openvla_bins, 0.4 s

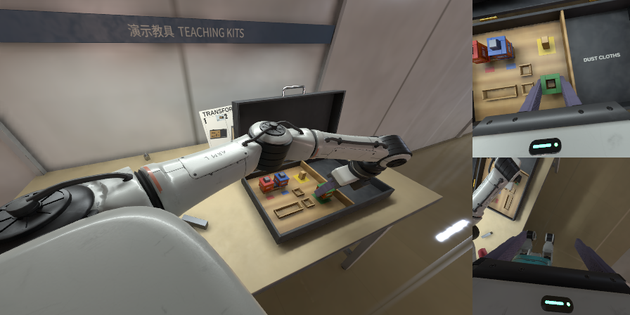R 341 11 86, 0 81 58, 66 44 -61, 128. L 328 124 588, -13 54 83, 94 -21 28, 44. Base. Head 49 36. Camera 1293, 0 -81 -58

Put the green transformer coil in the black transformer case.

128 128 128 128 128 128 255 128 134 132 128 128 128 75 128 128 128 128 128
